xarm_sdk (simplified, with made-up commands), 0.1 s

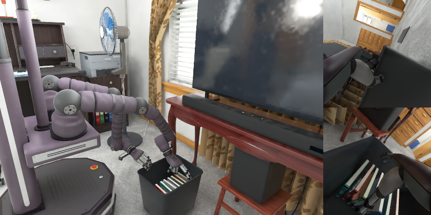R 639 -290 224, 1 -12 -99, 20 -97 12, 114, tips 20 -35 132, 25 145 124, 4 146 134, -8 30 61, -22 31 56. L 492 -161 264, 42 -62 -67, 28 79 -55, 8, tips 15 -28 140, 21 -54 140, 4 -48 141, -13 -50 136, -27 -52 121. Camera -127 -1131 1090, 57 76 -33, 80 -59 2
right.set_servo_cartesian([639.0, -290.1, 223.6, 173.1, 0.7, 11.8])
right.set_gripper_position(850)
right.move_thumb(20.4, -35.2, 132.5)
right.move_index(25.0, 144.5, 124.0)
right.move_middle(3.6, 146.1, 133.6)
right.move_ring(-8.4, 29.9, 60.7)
right.move_little(-21.5, 30.5, 56.1)
left.set_servo_cartesian([491.6, -160.6, 264.4, -140.3, 29.9, -176.8])
left.set_gripper_position(63)
left.move_thumb(15.3, -27.8, 139.7)
left.move_index(20.9, -54.5, 140.3)
left.move_middle(4.2, -48.1, 141.1)
left.move_ring(-12.5, -50.3, 136.3)
left.move_little(-27.2, -51.8, 120.7)

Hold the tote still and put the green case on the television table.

right.move_thumb(20.1, -36.4, 131.4)
right.move_index(25.1, 144.7, 123.9)
right.move_middle(3.7, 146.1, 133.6)
right.move_ring(-8.4, 29.9, 60.6)
right.move_little(-21.8, 30.4, 56.1)
left.set_servo_cartesian([491.6, -160.5, 264.3, -140.2, 29.9, -176.8])
left.set_gripper_position(8)
left.move_thumb(15.3, -32.9, 139.7)
left.move_index(20.9, -50.5, 140.3)
left.move_middle(4.3, -45.9, 140.9)
left.move_ring(-12.5, -49.3, 136.3)
left.move_little(-27.2, -48.4, 120.6)
